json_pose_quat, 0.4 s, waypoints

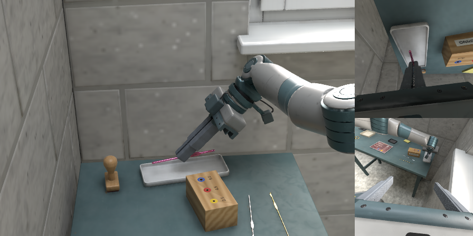R 605 -141 295, 23 75 -63, 96 -30 0, 128. L 899 327 51, 37 58 -73, -88 47 -7, 3. Camera -1 1053 784, 69 -54 -48, -63 -78 -2
{"right": {"position": [0.605, -0.141, 0.295], "rotation": [0.258, -0.726, -0.534, -0.347], "gripper": 0.128}, "left": {"position": [0.899, 0.327, 0.051], "rotation": [0.332, -0.489, 0.791, 0.158], "gripper": 0.003}}

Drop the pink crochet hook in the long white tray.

{"right": {"position": [0.604, -0.141, 0.295], "rotation": [0.258, -0.726, -0.535, -0.348]}, "left": {"position": [0.899, 0.326, 0.023], "rotation": [0.320, -0.460, 0.808, 0.181], "gripper": 0.000}}
